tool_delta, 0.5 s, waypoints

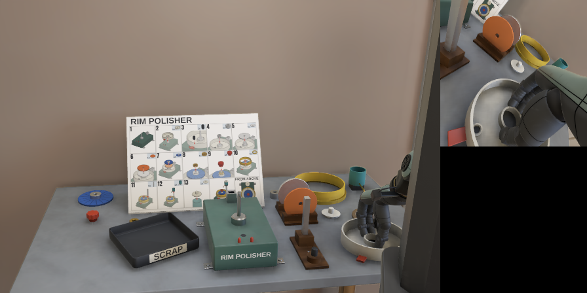R 387 616 1067, 0 100 0, -23 0 97, 39, tips 19 24 149, 27 82 150, 5 82 150, -16 76 145. Base. Camera 643, 0 34 94, 100 -1 0

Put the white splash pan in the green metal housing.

R426501420500499501485t503527493i499483495m501492497r500501500
